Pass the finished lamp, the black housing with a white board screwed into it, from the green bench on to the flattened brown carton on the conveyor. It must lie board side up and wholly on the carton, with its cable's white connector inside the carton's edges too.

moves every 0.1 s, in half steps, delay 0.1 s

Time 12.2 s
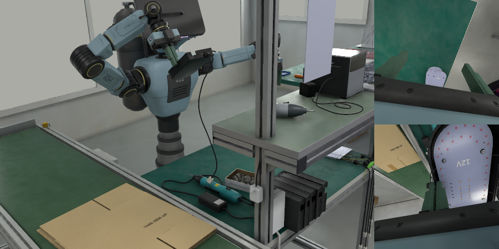C521 R483577597536582455578500563002e402571598 L588628693500600500574500568110e591597764

R429496416500508500500e445542500
R427496417500508500500e449540503
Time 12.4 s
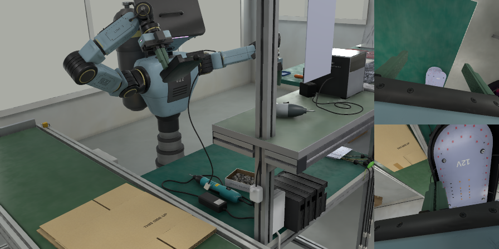C521 R475577588535582455580500560002e396576598 L588628693500600500573500568110e591597763

R427498417500508500500e453538505
R427504417499508498500e456538508
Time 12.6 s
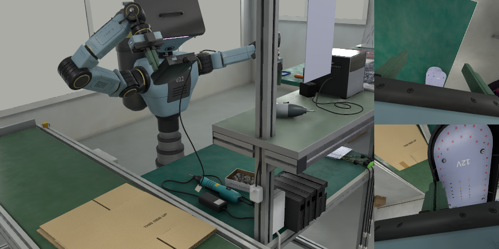C521 R467577579533582454581500558002e390580598 L588628693500600500573500568110e591597764

R430514418499506498500
R432526421500506500500
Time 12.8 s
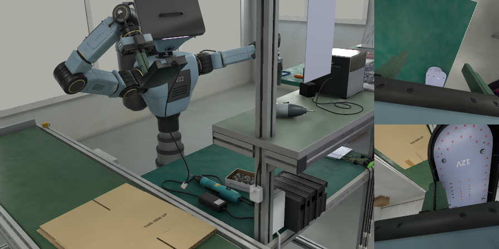C521 R459577570533582453583499556002e386585599 L588628693500600500573500568110e591597764

R433538425500508500500
R437554432504506503500
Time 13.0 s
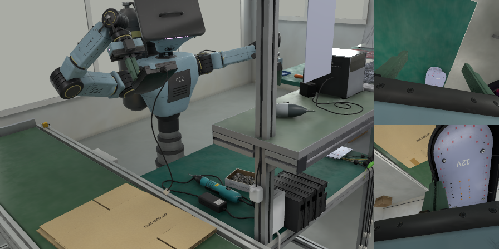C521 R452581561531582452584499554002e382590600 L588628693500600500574500568110e591597763

R440568442508504507500
R448582451515502510500
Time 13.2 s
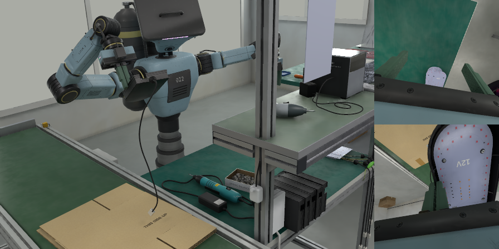C521 R445587554529583453585500553002e379594601 L588628693500600500573500568110e591597764

R455592461519500510500
R464600472520500512500
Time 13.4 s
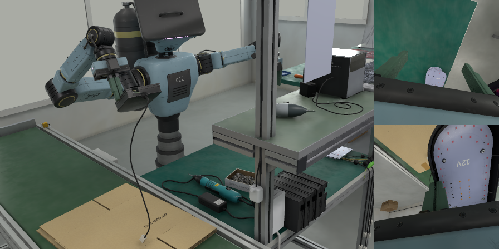C521 R440597549525587459585500552002e376598602 L588628693500600500573500568110e591597763

R472602481520500512500
R477606487521500513500
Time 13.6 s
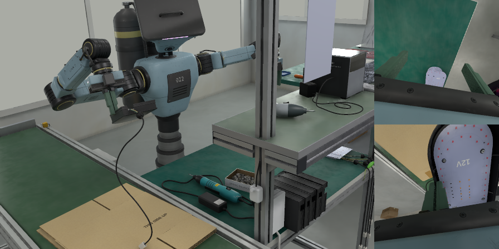C521 R436608547521591465585500552002e375601603 L588628693500600500573500568110e591597763

R480608493521500513500
R482610496521500513500
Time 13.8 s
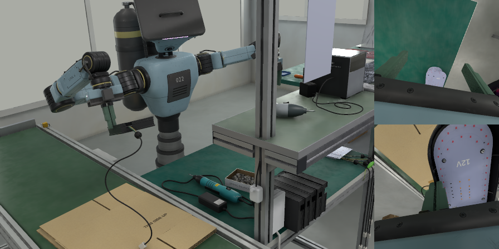C521 R433620545516595473585500552002e374603604 L588628693500600500573500568110e591597763

R483608498522500511500
R484608495522500511500
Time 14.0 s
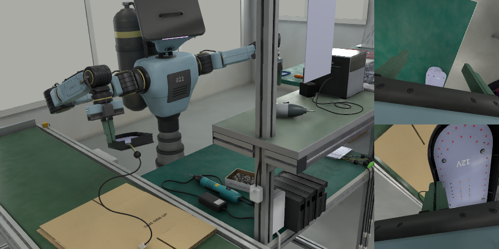C521 R431632545512597480585500552002e373604604 L588628693500600500573500568110e591597763

R484606495520500512500
R487606498521500513500
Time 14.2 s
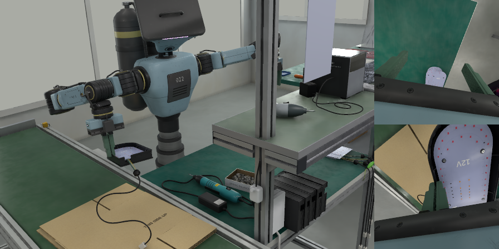C521 R429644545507599489585500552002e374605603 L588628693500600500573500568110e591597763

R488602500520500512500e522502486
R493594499513500507500e516504491
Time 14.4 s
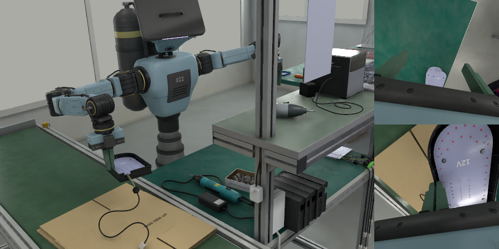C521 R428655545502600496585500552002e377606601 L588628693500600500574500568110e591597764

R495586498e509508495
R496576497e505510497
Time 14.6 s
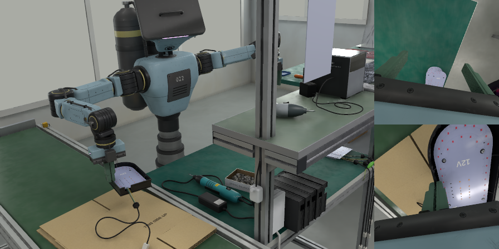C521 R427665545500600500585500552002e378607601 L588628693500600500574500568110e591597764

R499564498e507508496
R502552499e506506494
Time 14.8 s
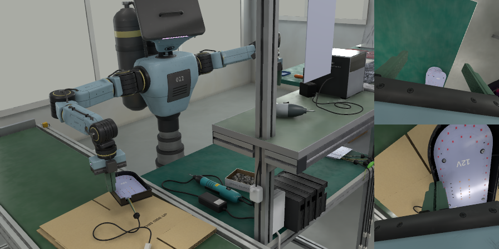C521 R427673544500600500585500552002e378607600 L588628693500600500573500568110e591597764

R500542500
R500530500
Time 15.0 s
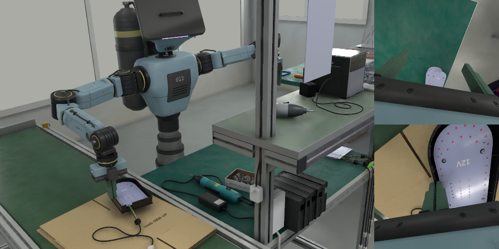C521 R427679544500600500585500552002e379608600 L588628693500600500573500568110e591597764

R500522500
hold
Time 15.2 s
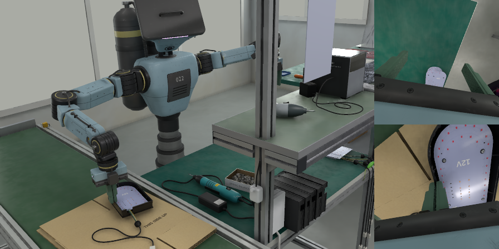C521 R426682544500600500585500552002e379608599 L588628693500600500573500568110e591597764

R500502500
hold
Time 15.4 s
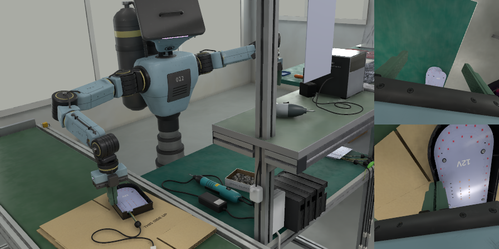C521 R426683544501600500585500552002e379609599 L588628693500600500573500568110e591597764

hold
hold
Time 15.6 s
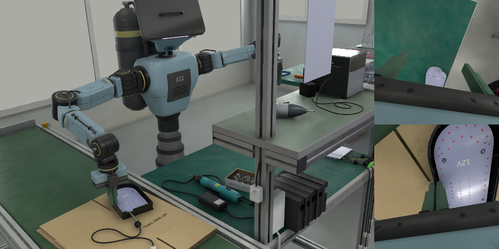C521 R426683544501600500585500552002e379609599 L588628693500600500573500568110e591597764

R500500500501500502531
hold
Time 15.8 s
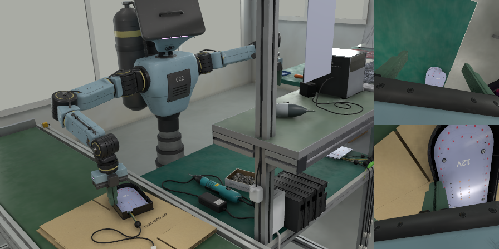C521 R426683544500600500585500552002e379608599 L588628693500600500573500568110e591597764

hold
hold
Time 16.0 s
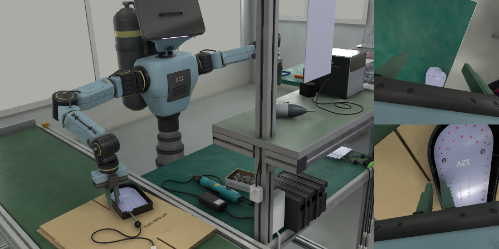C521 R426683544500600500585500552030e380608599 L588628693500600500573500568110e591597764

hold
hold
R500490500
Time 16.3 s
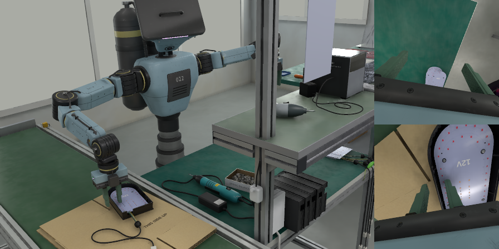C521 R426683544500600500585500552033e380608599 L588628693500600500573500568110e591597764

R500472500
R500450500
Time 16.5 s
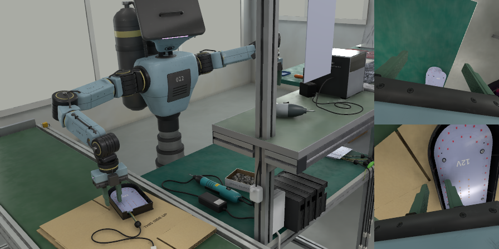C521 R426680544500600500585500552033e379608599 L588628693500600500573500568110e591597764

R499428503
R496414509
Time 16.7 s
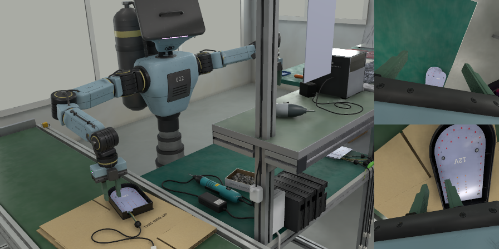C521 R427673544500600500585500552033e378607600 L588628693500600500573500568110e591597764

R488408516
R486414519500500500500
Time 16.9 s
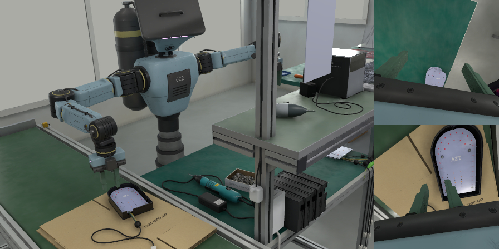C521 R426663546500600500585500552033e376606602 L588628693500600500573500568110e591597764

R485426522
R487442521
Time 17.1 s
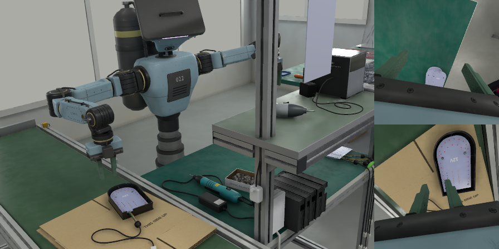C521 R424654548500600500585500552033e374606603 L588628693500600500573500568110e591597764

R489456517
R494472510
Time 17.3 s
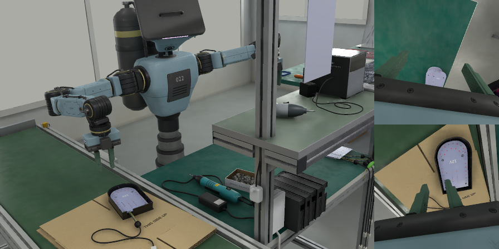C521 R423649550500600500585500552033e373606604 L588628693500600500573500568110e591597764

R498486505
hold
